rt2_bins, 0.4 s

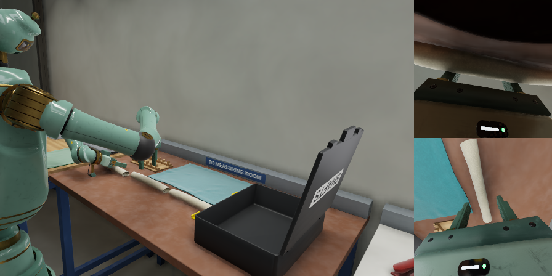R 524 -137 94, 0 0 -100, -100 0 0, 59. L 558 137 22, 91 0 -41, 0 100 1, 78. Base. Camera -206 -1066 509, 75 62 -24, 65 -76 4

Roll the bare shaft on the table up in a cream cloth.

0 128 128 128 128 128 128 118 143 129 125 128 128 128 74 128 128 128
